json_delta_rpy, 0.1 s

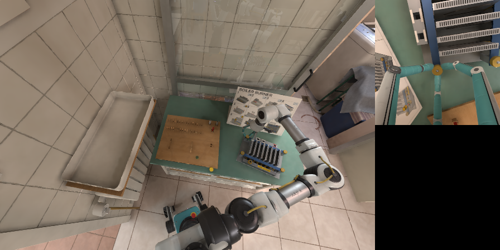R 413 -594 66, 0 0 -100, -8 100 0, 19, tips 0 -16 199, 14 7 199, -13 8 199. Base. Camera 161 -36 989, 47 -18 -86, -36 -93 -1

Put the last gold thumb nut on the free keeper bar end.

{"arm": {"rotation": {"roll": 0.0, "pitch": 0.0, "yaw": -10.9}, "grip": 0.02}}
